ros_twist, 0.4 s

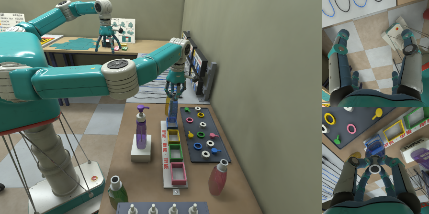R 576 -376 204, 0 0 -100, -95 32 0, 17, tips 0 -16 122, 15 0 123, 0 14 122, -16 0 123. L 463 139 293, 0 0 -100, 0 -100 0, 126, tips 0 73 123, 73 0 123, 0 -73 123, -73 0 123. Base. Camera 141 -890 602, 47 67 -57, 83 -55 5

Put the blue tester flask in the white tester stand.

right_twist: {linear: {x: 0.003, y: 0.002, z: -0.074}, angular: {x: 0.00, y: 0.00, z: -0.05}}
right_gripper: {position: 0.002}
right_thumb: {thumb_x: 0.000, thumb_y: 0.000, thumb_z: 0.000}
right_index: {index_x: 0.000, index_y: 0.000, index_z: 0.000}
right_middle: {middle_x: 0.000, middle_y: 0.000, middle_z: 0.000}
right_ring: {ring_x: 0.000, ring_y: 0.000, ring_z: 0.000}
left_twist: {linear: {x: 0.000, y: 0.000, z: 0.000}, angular: {x: 0.00, y: 0.00, z: 0.00}}
left_gripper: {position: 0.126}
left_thumb: {thumb_x: 0.000, thumb_y: 0.000, thumb_z: 0.000}
left_index: {index_x: 0.000, index_y: 0.000, index_z: 0.000}
left_middle: {middle_x: 0.000, middle_y: 0.000, middle_z: 0.000}
left_ring: {ring_x: 0.000, ring_y: 0.000, ring_z: 0.000}
cmd_vel: {linear: {x: 0.000, y: 0.000}, angular: {z: 0.000}}
